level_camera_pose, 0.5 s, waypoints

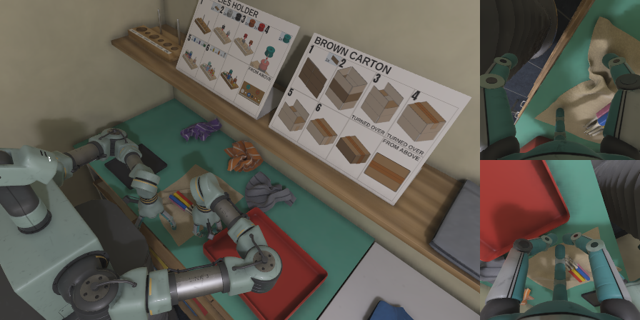R -57 944 574, 0 100 1, -96 0 30, 10, tips 0 -13 147, 11 7 147, -11 7 147. L -265 1029 653, -2 100 -2, -32 1 95, 140, tips 0 78 146, 67 -39 146, -68 -39 146. Base. Camera 1043, 4 71 70, 100 -6 0
R486736393500600501404500530010t500500500i500500500m500500500 L434757413498600498468501595140t500500500i500500500m500500500 B500500500

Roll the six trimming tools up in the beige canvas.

R486736394t500500499m499500499 L434757413498600498468502595100t500485503i480511504m519511505
